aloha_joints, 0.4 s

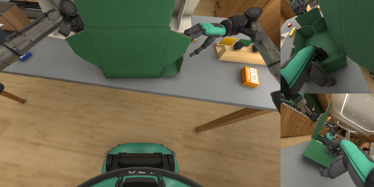R joints 67 41 -37 59 127 -96 -78, 561 -204 83, -17 59 -79, -1 80 60, 54, tips 15 13 125, 21 81 126, 4 83 126, -12 82 121, -28 84 109. L joints 79 42 -64 79 107 -84 -50, 531 142 23, -27 1 -96, -6 100 3, 73, tips 15 -3 124, 21 -91 125, 4 -91 125, -13 -91 122, -28 -92 108. Torso joints 141. Base. Head 0 47. Camera 185 0 396, 47 0 -88, 0 -100 0
[1.386, 0.729, -1.112, 1.379, 1.863, -1.469, -0.867, 0.76, 0.015, -0.003, 0.124, 0.021, -0.091, 0.125, 0.004, -0.091, 0.125, -0.013, -0.091, 0.122, -0.028, -0.092, 0.108, 1.171, 0.709, -0.647, 1.038, 2.225, -1.677, -1.360, 0.56, 0.015, 0.013, 0.125, 0.021, 0.081, 0.126, 0.004, 0.083, 0.126, -0.012, 0.082, 0.121, -0.028, 0.084, 0.109, 0.141, 0.000, 0.000, 0.000, 0.001, 0.819]

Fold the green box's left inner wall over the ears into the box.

[1.390, 0.701, -1.142, 1.342, 1.839, -1.493, -0.854, 0.75, 0.015, -0.002, 0.124, 0.021, -0.091, 0.125, 0.004, -0.090, 0.125, -0.018, -0.096, 0.123, -0.028, -0.092, 0.108, 1.097, 0.604, -0.616, 1.100, 2.281, -1.572, -1.348, 0.52, 0.015, 0.013, 0.124, 0.021, 0.081, 0.125, 0.004, 0.080, 0.125, -0.012, 0.081, 0.121, -0.028, 0.083, 0.109, 0.139, 0.000, 0.000, 0.000, 0.003, 0.818]
